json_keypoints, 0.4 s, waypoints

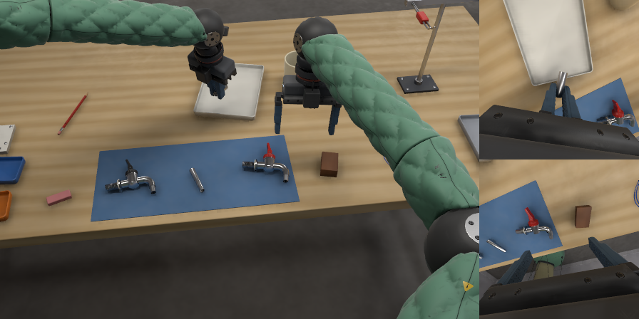R 891 159 142, -18 -7 -98, 56 -83 -5, 110. L 927 431 96, 16 1 -99, -1 -100 -1, 13. Camera 184 -169 891, 54 39 -74, 57 -82 -2
{"right": {"points": [912.8, 167.4, 259.2, 854.4, 212.7, 144.6, 927.5, 105.4, 138.5]}, "left": {"points": [908.0, 429.8, 214.8, 926.8, 414.9, 96.0, 927.2, 447.8, 96.5]}}

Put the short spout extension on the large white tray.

{"right": {"points": [912.8, 167.6, 259.2, 854.5, 212.7, 144.4, 927.4, 105.3, 138.7]}, "left": {"points": [938.5, 447.1, 154.3, 958.1, 438.8, 35.8, 958.3, 458.8, 36.1]}}
